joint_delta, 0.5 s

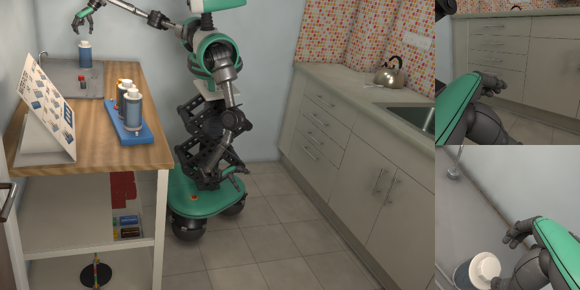R joints 104 56 -71 60 89 -74 -14, 652 -417 1058, 0 -1 -100, 96 29 0, 54, tips 15 12 124, 24 81 125, 7 81 126, -10 40 66, -21 39 60. L joints -8 32 -40 54 58 -101 -127, -111 350 508, -77 31 -55, 60 63 -48, 96, tips 15 12 123, 21 -106 124, 4 -106 125, -13 -107 122, -28 -104 102. Torso joints 206. Base. Camera 598 1774 1532, -31 -83 -47, -95 29 12

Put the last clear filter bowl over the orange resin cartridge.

R501500500500499499500501t500500500i500500500m500500500r500501499l500500500 B501501494
